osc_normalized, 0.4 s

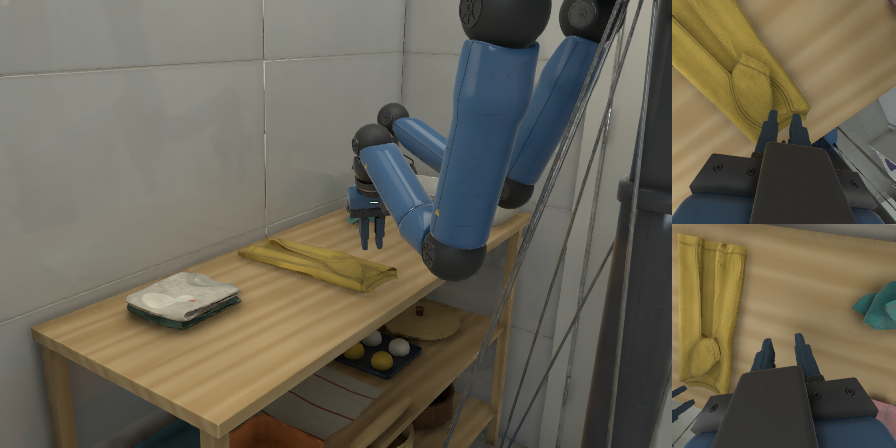R 562 -195 95, 28 21 -94, 37 -92 -9, 31. L 413 -23 81, 9 -20 -97, -74 -67 7, 20. Base. Camera -241 1050 526, 54 -78 -31, -82 -58 2

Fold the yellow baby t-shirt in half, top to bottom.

[-0.211, 0.112, -0.041, -0.208, -0.111, 0.317, 0.28, -0.038, 0.179, -0.013, 0.106, -0.128, -0.246, 0.43, 0.000, 0.000, 0.000]
